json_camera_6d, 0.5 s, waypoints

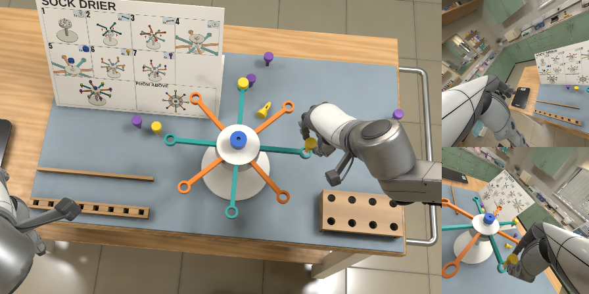R 186 -9 1001, -3 34 94, -52 -81 28, 9, tips 16 33 134, 16 68 135, 7 48 67, -11 47 60. L -285 91 693, -1 35 94, 64 72 -27, 104, tips 9 10 133, 25 -112 135, 6 -113 135, -11 -113 131. Base. Camera 1165, 1 -35 -94
{"right": {"position": [0.186, -0.009, 1.001], "rotation": [-0.855, 0.479, -0.202, -0.519, -0.808, 0.280], "gripper": 0.009, "thumb": [0.016, 0.033, 0.134], "index": [0.016, 0.068, 0.135], "middle": [0.007, 0.048, 0.067], "ring": [-0.011, 0.047, 0.060]}, "left": {"position": [-0.285, 0.091, 0.693], "rotation": [0.767, -0.599, 0.230, 0.642, 0.719, -0.267], "gripper": 0.104, "thumb": [0.009, 0.010, 0.133], "index": [0.025, -0.112, 0.135], "middle": [0.006, -0.113, 0.135], "ring": [-0.011, -0.113, 0.131]}, "base": [0.000, 0.000, 0.000]}

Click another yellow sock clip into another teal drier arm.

{"right": {"position": [0.186, -0.007, 1.011], "rotation": [-0.855, 0.478, -0.202, -0.518, -0.816, 0.257], "gripper": 0.000, "thumb": [0.015, 0.051, 0.128], "index": [0.019, 0.051, 0.130], "middle": [0.007, 0.048, 0.068], "ring": [-0.011, 0.046, 0.060]}, "left": {"position": [-0.285, 0.091, 0.693], "rotation": [0.767, -0.599, 0.229, 0.642, 0.719, -0.266], "gripper": 0.104, "thumb": [0.009, 0.010, 0.133], "index": [0.025, -0.112, 0.135], "middle": [0.006, -0.113, 0.135], "ring": [-0.011, -0.113, 0.131]}, "base": [0.000, 0.000, 0.000]}
